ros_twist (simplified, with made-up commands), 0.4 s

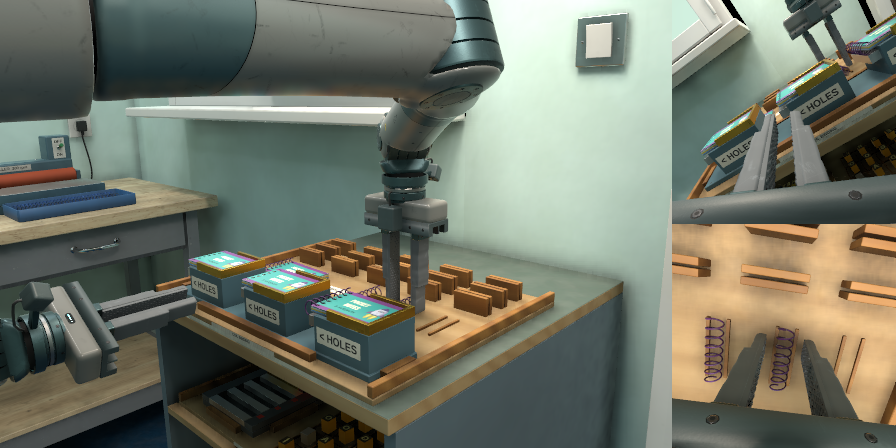R 722 -74 26, 0 0 -100, 0 -100 0, 40. L 412 65 76, 100 -1 -1, -1 -91 -42, 15. Base. Camera 44 -651 360, 66 71 -23, 73 -68 -3

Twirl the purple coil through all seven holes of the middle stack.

right_twist: {linear: {x: 0.001, y: -0.001, z: 0.000}, angular: {x: 0.00, y: 0.00, z: 0.00}}
right_gripper: {position: 0.018}
left_twist: {linear: {x: 0.000, y: 0.000, z: 0.000}, angular: {x: 0.00, y: 0.00, z: 0.00}}
left_gripper: {position: 0.034}
cmd_vel: {linear: {x: 0.000, y: 0.000}, angular: {z: 0.000}}
